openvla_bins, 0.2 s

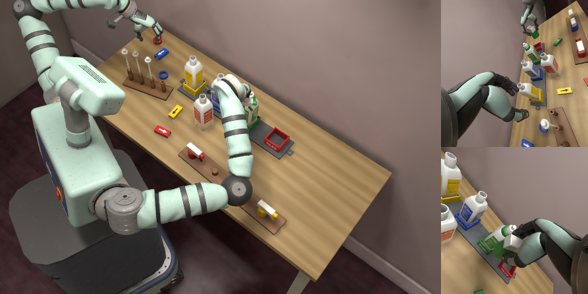R 66 -145 1445, -1 53 85, 56 -70 44, 28, tips 13 19 104, 20 60 105, 5 59 105. L -246 -372 1490, 0 52 86, -100 2 -1, 40, tips 12 -13 105, 20 -66 105, 6 -66 105. Base. Camera 1385, 0 -52 -85

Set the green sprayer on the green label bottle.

144 96 127 128 115 108 42 128 128 128 128 128 128 128 128 128 128 128 128 128 128 128 128 128 128 128 128 128 128 128 128 128 128 128 128
